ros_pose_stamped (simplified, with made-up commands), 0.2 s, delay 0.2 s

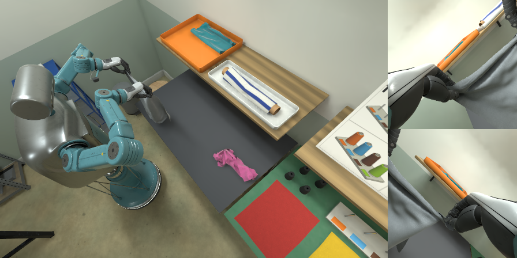R 466 -121 397, 37 4 -93, 92 8 38, 0, tips 13 50 120, 22 51 124, 3 53 125. L 465 116 397, 38 -3 -92, -92 8 -38, 0, tips 14 -42 125, 22 -53 126, 4 -48 126. Base. Camera 367 -798 1073, 21 47 -86, 79 -59 -13
right_pose: {position: {x: 0.4659, y: -0.1207, z: 0.3974}, orientation: {x: 0.663, y: 0.724, z: 0.142, w: 0.128}}
right_gripper: {position: 0.0000}
right_thumb: {thumb_x: 0.0129, thumb_y: 0.0497, thumb_z: 0.1205}
right_index: {index_x: 0.0218, index_y: 0.0513, index_z: 0.1238}
right_middle: {middle_x: 0.0034, middle_y: 0.0533, middle_z: 0.1247}
left_pose: {position: {x: 0.4653, y: 0.1162, z: 0.3969}, orientation: {x: -0.662, y: 0.724, z: -0.143, w: 0.132}}
left_gripper: {position: 0.0000}
left_thumb: {thumb_x: 0.0139, thumb_y: -0.0424, thumb_z: 0.1246}
left_index: {index_x: 0.0215, index_y: -0.0532, index_z: 0.1263}
left_middle: {middle_x: 0.0038, middle_y: -0.0476, middle_z: 0.1255}
base: {forward: 0.0000, left: 0.0000, turn_left: 0.000}

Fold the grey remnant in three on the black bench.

right_pose: {position: {x: 0.5020, y: -0.1217, z: 0.3687}, orientation: {x: 0.663, y: 0.724, z: 0.140, w: 0.127}}
right_thumb: {thumb_x: 0.0190, thumb_y: 0.0726, thumb_z: 0.1074}
right_index: {index_x: 0.0192, index_y: 0.0329, index_z: 0.1138}
right_middle: {middle_x: 0.0047, middle_y: 0.0426, middle_z: 0.1191}
left_pose: {position: {x: 0.5019, y: 0.1162, z: 0.3682}, orientation: {x: -0.663, y: 0.724, z: -0.141, w: 0.131}}
left_thumb: {thumb_x: 0.0199, thumb_y: -0.0789, thumb_z: 0.1046}
left_index: {index_x: 0.0188, index_y: -0.0273, index_z: 0.1131}
left_middle: {middle_x: 0.0052, middle_y: -0.0353, middle_z: 0.1182}
